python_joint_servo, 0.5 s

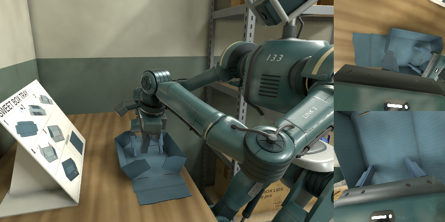R joints 51 43 -57 102 -102 81 -39, 454 -137 16, 2 39 -92, 100 -4 0, 85. L joints 68 19 -60 92 -112 96 60, 498 23 107, 13 -24 -96, -8 -97 23, 0. Torso joints 335. Base. Camera 618 655 410, -27 -92 -29, -96 28 0
right.servo_j([0.893, 0.758, -1.001, 1.781, -1.772, 1.411, -0.687])
right.gripper.move(0.085)
left.servo_j([1.178, 0.337, -1.055, 1.610, -1.957, 1.670, 1.040])
left.gripper.move(0.000)
torso.move(0.335)
base.move(0.000, 0.000, 0.000)

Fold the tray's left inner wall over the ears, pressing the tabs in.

right.servo_j([0.877, 0.757, -1.016, 1.774, -1.799, 1.394, -0.698])
left.servo_j([1.179, 0.594, -1.101, 1.753, -1.839, 1.756, 0.963])
